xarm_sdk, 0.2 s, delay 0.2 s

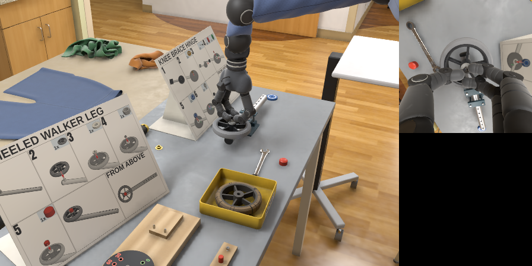R 795 -261 918, -1 1 -100, 100 -7 -1, 0, tips 0 -14 159, 15 14 161, -15 3 157. Base. Camera 116 740 1585, 55 -66 -51, -77 -64 1
arm.set_servo_cartesian([795.4, -261.0, 918.1, -179.4, -0.5, 85.9])
arm.set_gripper_position(0)
arm.move_thumb(0.0, -13.7, 159.4)
arm.move_index(15.2, 13.9, 161.5)
arm.move_middle(-15.2, 3.4, 156.7)
base.move(0.0, 0.0, 0.0)

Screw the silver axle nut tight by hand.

arm.set_servo_cartesian([799.2, -260.6, 917.0, -179.4, -0.5, 101.5])
arm.set_gripper_position(52)
arm.move_thumb(0.0, -18.8, 159.3)
arm.move_index(15.2, 19.5, 161.3)
arm.move_middle(-15.2, 8.7, 156.7)
